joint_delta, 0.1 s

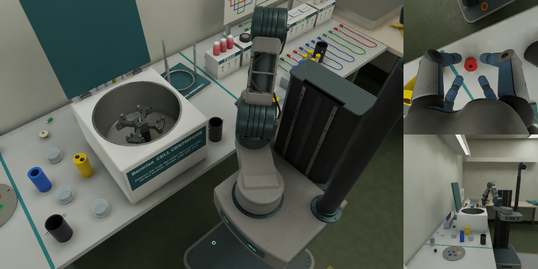R joints 128 12 26 132 0 22 -71, -259 -319 50, 0 0 -100, 36 -93 0, 60, tips 0 -39 157, 39 0 158, 0 40 158, -40 0 157. Torso joints 591. Base. Camera 494 269 1053, -40 -50 -77, -77 64 -1

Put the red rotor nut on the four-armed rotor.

R500500502500500498500494t500505500i495500500m500495500r505500500 B500500500
